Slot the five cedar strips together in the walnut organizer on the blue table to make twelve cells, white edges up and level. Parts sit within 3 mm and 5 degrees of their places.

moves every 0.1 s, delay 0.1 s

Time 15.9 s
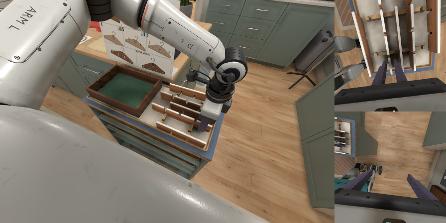C554 R610536245500600500590500456128e608487173 L533606309500600500545500589026e465508322 E526554

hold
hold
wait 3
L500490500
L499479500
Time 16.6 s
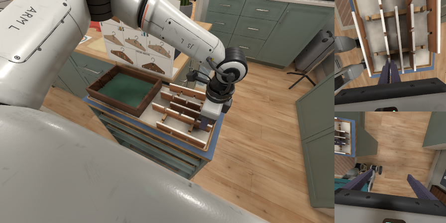C554 R610536245500600500590500456128e608487173 L533606309500600500545500589005e465507322 E526554

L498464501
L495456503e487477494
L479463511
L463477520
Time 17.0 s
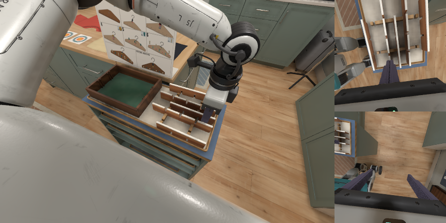C554 R610536245500600500590500456128e608487173 L531590310501600500545499589000e457499321 E526554

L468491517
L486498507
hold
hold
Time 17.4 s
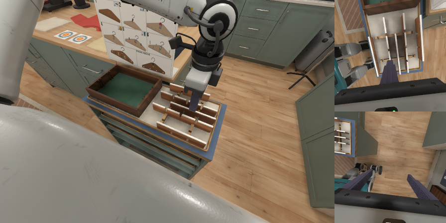C554 R610536245500600500590500456128e608487173 L521586316501600500545500589000e448498322 E526554

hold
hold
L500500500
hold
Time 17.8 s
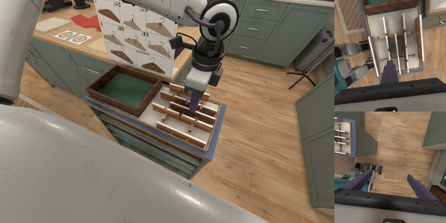C554 R610536245500600500590500456128e608487173 L521586316500600500545500589000e449498322 E526554

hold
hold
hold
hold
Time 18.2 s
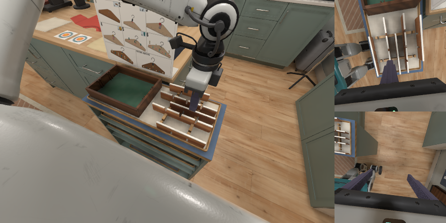C554 R610536245500600500590500456128e608487173 L521586316500600500545500589000e448498322 E526554

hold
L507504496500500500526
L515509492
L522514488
